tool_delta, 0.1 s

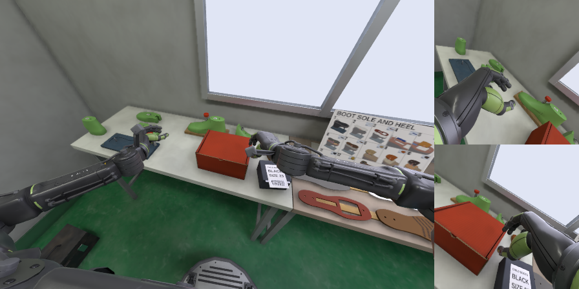R 144 420 399, -20 91 37, 7 -36 93, 37, tips 15 21 125, 24 72 126, 6 73 126, -10 40 67, -21 39 59. L -238 403 481, 52 43 74, 79 10 -61, 30, tips 15 -24 125, 24 -70 125, 7 -69 125, -10 -40 66, -22 -39 59. Base. Camera 607, 0 70 71, 100 0 0

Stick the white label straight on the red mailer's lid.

R455479483485508493486t501509498i499495498m500496498r500500498l500500499 L500501500500500500501t500500500i500500500m500500500r500500500l500500500 B500500500
